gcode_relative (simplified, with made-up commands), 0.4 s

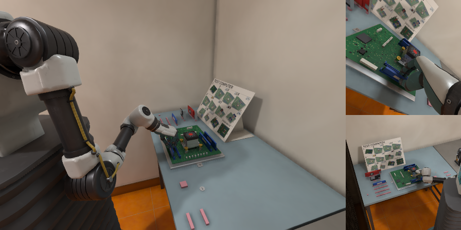R 326 -372 60, 3 -7 -100, 42 -91 8, 2, tips 13 38 124, 23 55 125, 6 55 125, -11 43 56, -22 42 51. Base. Camera -312 -517 510, 90 17 -41, 17 -98 -6

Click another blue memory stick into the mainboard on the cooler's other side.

G91 G1 X0.9 Y0.1 Z5.4 A0.0 B0.0 C0.0 S0.0
